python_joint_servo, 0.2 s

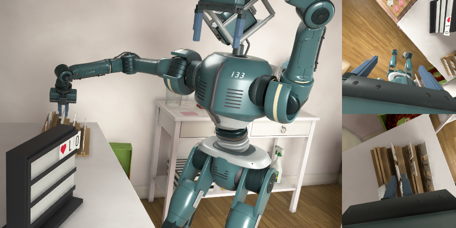R joints 113 102 -121 81 -112 89 -66, 235 -707 109, -23 -25 -94, -75 66 0, 15. L joints 160 13 -132 68 -25 106 -143, 399 121 556, 0 0 -100, 0 -100 0, 110. Torso joints 386. Base. Camera 1288 646 637, -78 -56 -28, -61 79 11
right.servo_j([1.976, 1.782, -2.115, 1.412, -1.950, 1.549, -1.160])
right.gripper.move(0.015)
left.servo_j([2.789, 0.230, -2.308, 1.181, -0.429, 1.852, -2.492])
left.gripper.move(0.110)
torso.move(0.386)
base.move(0.000, 0.000, 0.000)

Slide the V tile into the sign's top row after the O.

right.gripper.move(0.002)
